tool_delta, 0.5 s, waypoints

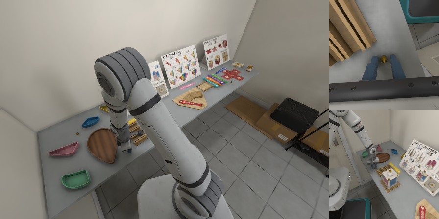R -213 716 346, 0 100 0, 29 0 -96, 26. Base. Head -14 47. Camera 736, 0 73 68, 100 0 0

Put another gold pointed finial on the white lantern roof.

R500499509500500500500
